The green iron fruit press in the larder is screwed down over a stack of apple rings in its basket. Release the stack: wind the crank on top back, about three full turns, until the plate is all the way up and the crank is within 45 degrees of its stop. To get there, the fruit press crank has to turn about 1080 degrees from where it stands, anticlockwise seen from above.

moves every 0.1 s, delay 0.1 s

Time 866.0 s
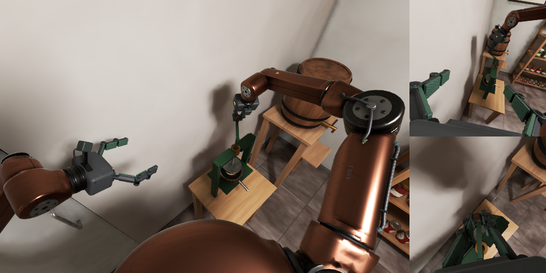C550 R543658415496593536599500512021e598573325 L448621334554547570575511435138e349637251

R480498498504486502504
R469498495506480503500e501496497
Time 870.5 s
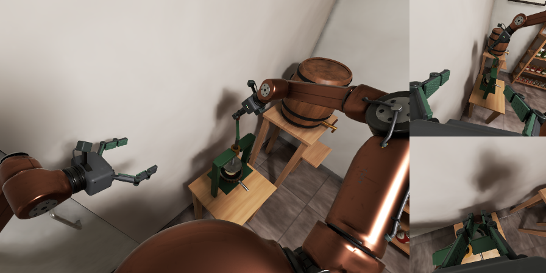C550 R536654415468585543580499560021e601565318 L448620333553547570575511435138e349637251

R444499453e486487499
R454499444e494488495
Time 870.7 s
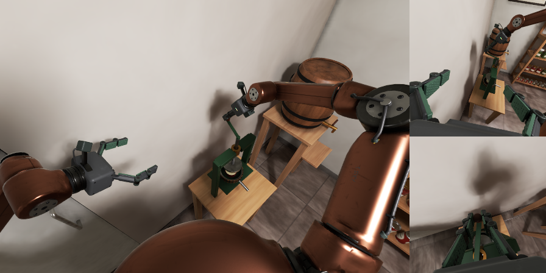C550 R525653410467584544579500561022e598563319 L448620334554547570575511435138e350637252

R461499437e497488492 L501500498
R469499433497500499500e498487490
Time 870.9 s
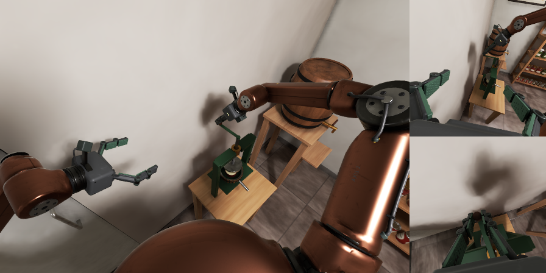C550 R517653401466584543579500561022e597561318 L448620334554547570575511435138e350637251

R476499431496501498500e500486488
R488498431495500497500e508489486
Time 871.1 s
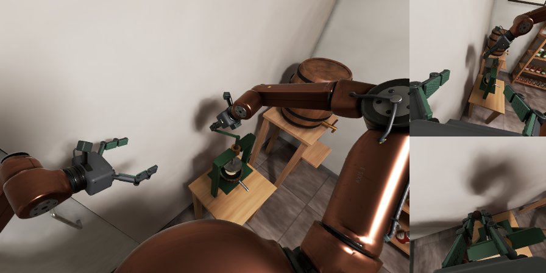C550 R511653390467584543579500561022e597558316 L448620334554547570575511435138e349637252

R501498433495500497500e517492481
R518498437494499498500
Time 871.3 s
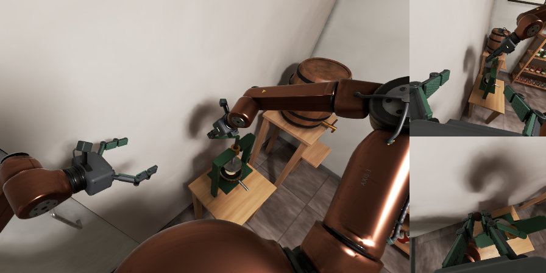C550 R511653378470586541580499560022e599556312 L448620334554547570575511435138e349637251

R532498442493499498500 L499499499
R545498452492500498500 L498499498
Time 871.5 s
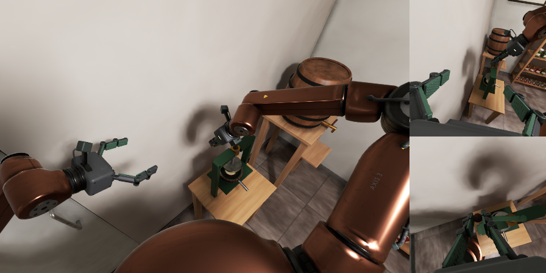C550 R514652368471587539579499561022e606556307 L448620333554547570575511435138e349637251

R555498461492500497500
R562498472492501496500
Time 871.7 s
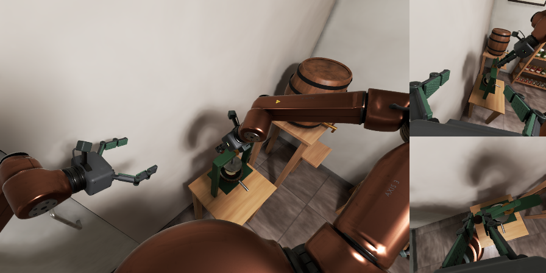C550 R523652361472589536579500561022e617561301 L448620334554547570575511435138e349637251

R567498481493501495500
R568499496494501496500
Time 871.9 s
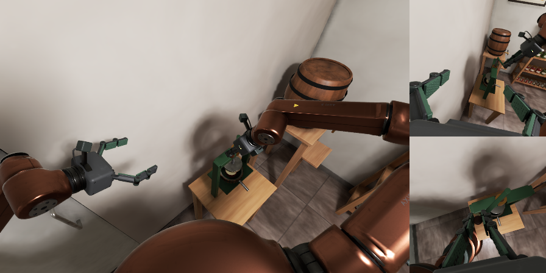C550 R534652357474591532579501561022e628568295 L448620334554547570575511435138e349637251

R566499510495501496500 L500499499
R560499527496501497500
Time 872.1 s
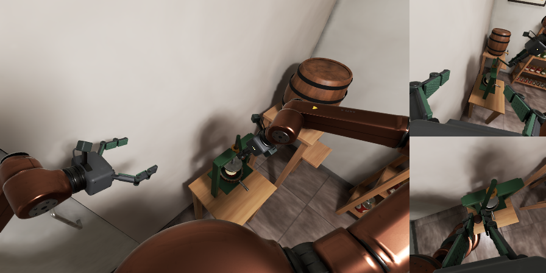C550 R546652356476593529579502561022e636578289 L448620334554547570575511435138e349637252

R553499542
R544500553
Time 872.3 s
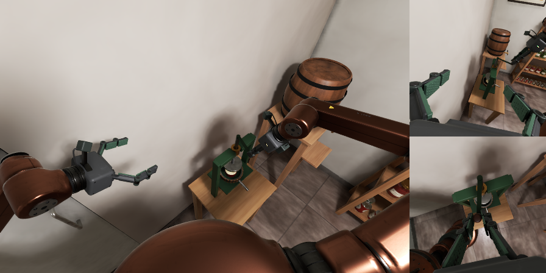C550 R556652361477594527579502561022e638581288 L448620334554547570575511435138e349637252

R538500561502501500500
R529500565504501501500
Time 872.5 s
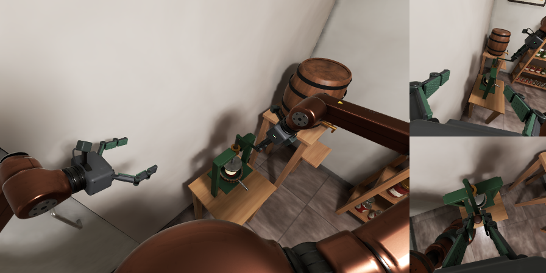C550 R564652370477594526579502561022e636579290 L448620334554547570575511435138e349637252

R522501568505502502500 L500501501
R508501568505502503500e468478533
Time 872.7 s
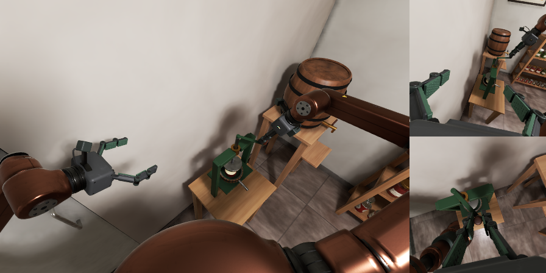C550 R569651381476593528579502562022e632575294 L448620334554547570575511435138e349637252

R495501568506502503500 L501500500
R477501561506502503500
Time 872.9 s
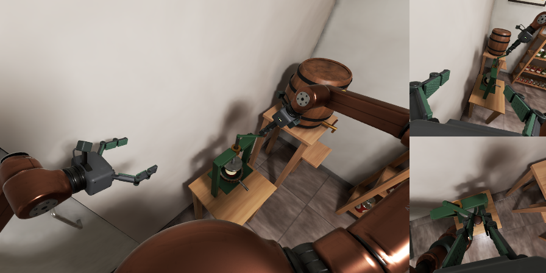C550 R570651393474592530579502562022e627571300 L448620334554547570575511435138e350637252

R462501554507502503500
R449501543507502504500
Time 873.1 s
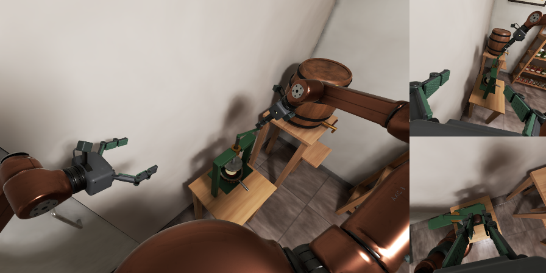C550 R565651403473590533579502562022e619569307 L448620334554547570575511435138e349637252

R438501533507501505500
R430501519506501504500
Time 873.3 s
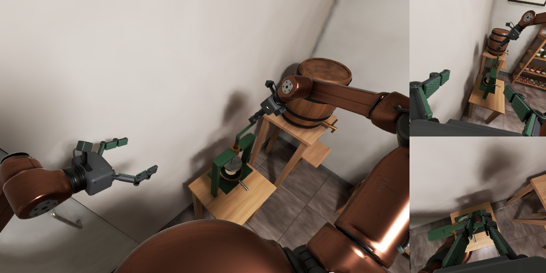C550 R556651411471588537579501561022e612568312 L448620334554547570575511435138e349637252

R426500507504501504500
R426500489502500504500 L498499498
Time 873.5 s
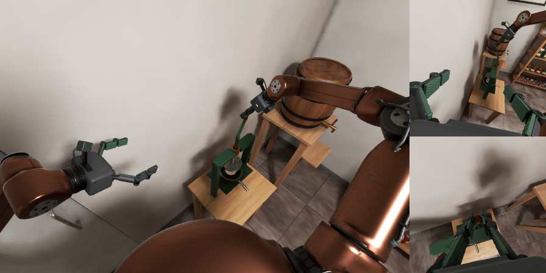C550 R545651415469586541580499561022e604566316 L448620333553547570575511435138e349637251

R429500472e472486508 L499499497
R439500457500500502500e482486501
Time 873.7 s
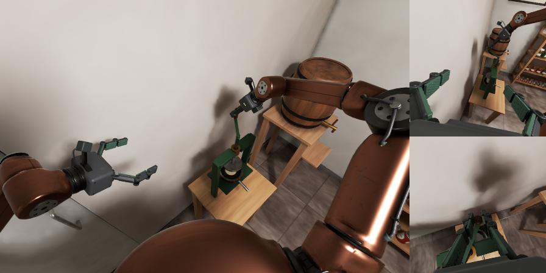C550 R533651415468584543580499561022e600564318 L448620333553547570575511435138e350637251

R449499446e490486495
R459499438497500500500e496486492 L501499498
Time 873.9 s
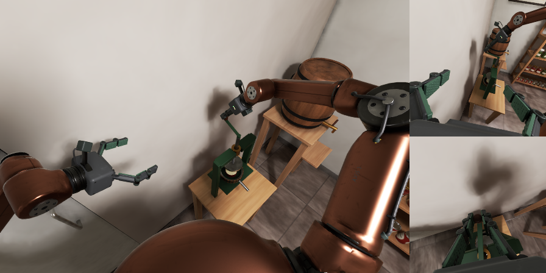C550 R522650408467583544580500560022e598561318 L448621334554547570575511435138e350637251

R466499434e498488491 L501499498
R474499431495500498500e501486488
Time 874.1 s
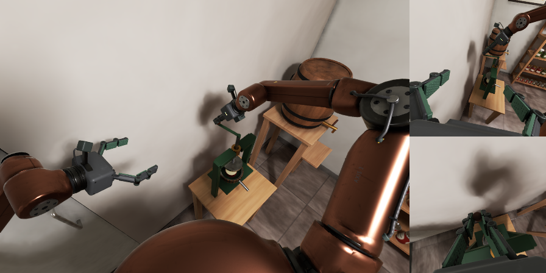C550 R515650398466584543579500561022e597559316 L448621334554547570575511435138e350637251

R482498431496500498500e500483484
R496498431495500497500e508483478
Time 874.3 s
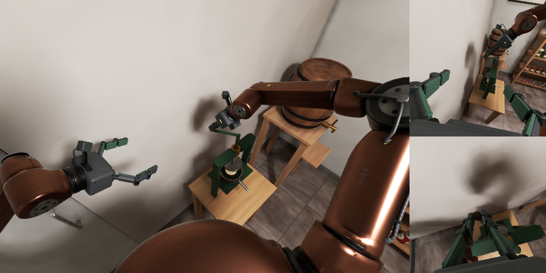C550 R510650387468585542579500561022e597556314 L448620334554547570575511435138e349637252

R510498434495500497500e520488474
R526498439494500498500 L499500499
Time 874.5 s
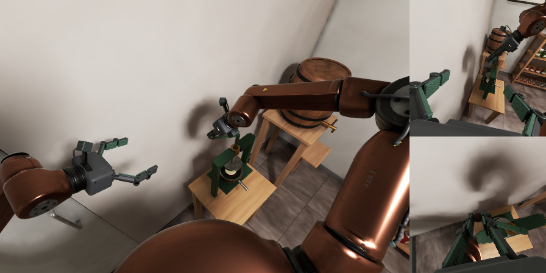C550 R511650375470586541580499560022e599553309 L448620334554547570575511435138e349637251

R539498447493499498500 L499499498
R550498457492500497500
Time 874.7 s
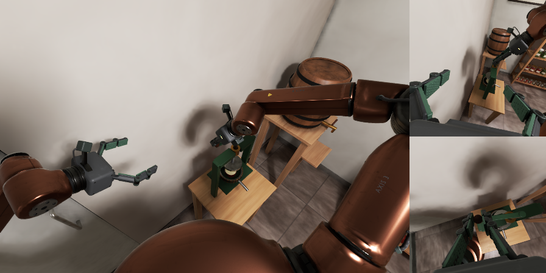C550 R517650366472588539580499561022e607554303 L448620334554547570575511435138e349637251

R558498466492500496500
R565498477493501496500
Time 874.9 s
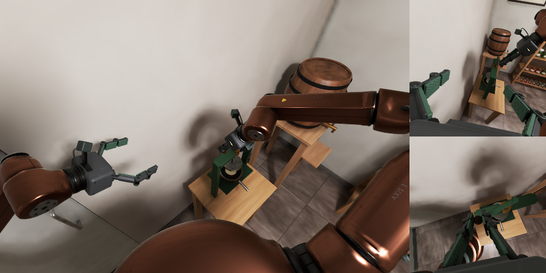C550 R526649360473590535579500561021e619560298 L448620334554547570575511435138e349637251

R567498487493501496500
R567499501494501496500
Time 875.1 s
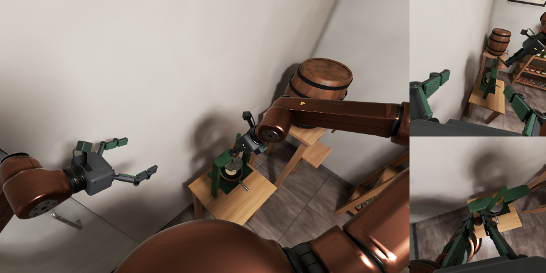C550 R538649357474591532579501561021e630570291 L448620334554547570575511435138e350637251

R563499514495501496500 L500499498
R556499530
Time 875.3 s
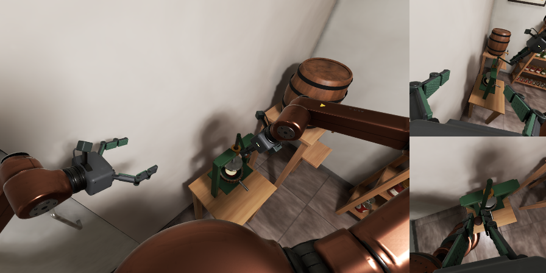C550 R549649358475593529579502562022e637579288 L448620334554547570575511435138e349637251

R549499544
R542499557
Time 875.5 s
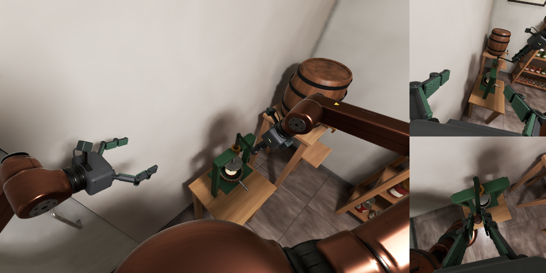C550 R558649363477594527579502562022e638581288 L448620334554547570575511435138e349637252

R535500564502501500500e484481514
R524500566504502502500e477477521
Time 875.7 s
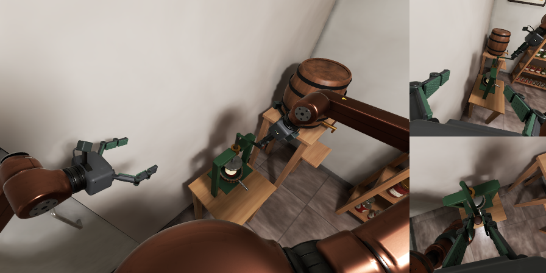C550 R565649373477594526579502562022e635577290 L448620334554547570575511435138e349637252

R514500564505502502500
R502501559505502502500
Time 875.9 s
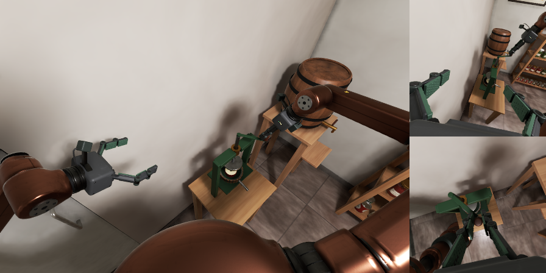C550 R569648384475593528579502562021e631573294 L448620334554547570575511435138e350637252

R491501552505502502500 L502500500
R485501539504501502500
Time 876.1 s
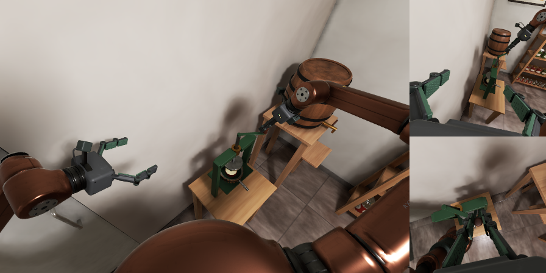C550 R569648395474592530579502561021e625569301 L448620334554547570575511435138e350637252

R482502530505502502500
R485502519
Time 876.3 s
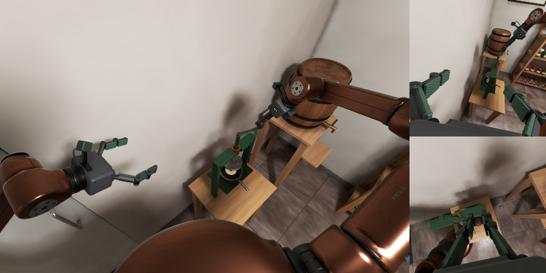C550 R566648401473591533579501561021e620568304 L448620334554547570575511435138e349637252

R488502512
R492502506501501501500 L500500500
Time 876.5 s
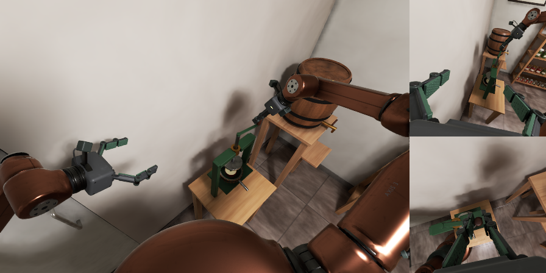C550 R563648404473590534579501561021e618567306 L448620334554547570575511435138e349637252

R494502502
hold
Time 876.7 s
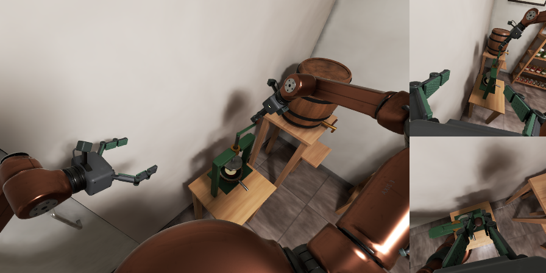C550 R562648406473590535580500561021e617567306 L448620334554547570575511435138e349637252

R497502498500500501500
hold
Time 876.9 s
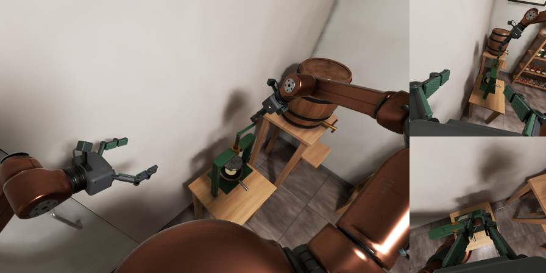C550 R562648406473590535580500561021e617567306 L448620334554547570575511435138e349637252

R497502497500500501540
R497500497500500501540
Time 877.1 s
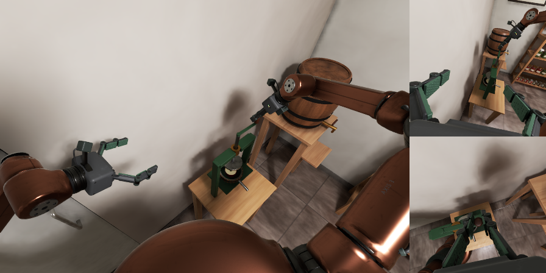C550 R562648406473589536580500561021e618567306 L448620334554547570575511435138e349637252

R499496496500500501540
R504485493500500500540
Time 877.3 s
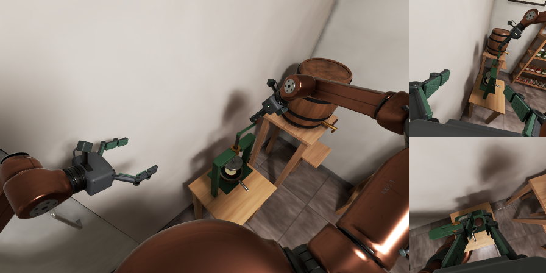C550 R562648405472589535580501561032e618567306 L448620334554547570575511435138e349637252

R509473488500500500540 L500499499
R513460484500500500540
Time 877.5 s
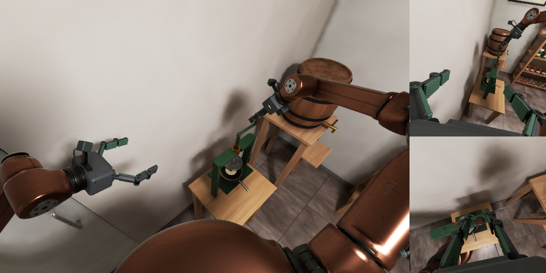C550 R563646404472589536580501561049e620567303 L448620334554547570575511435138e349637252

R515452480499500500540
R514454481499500500538
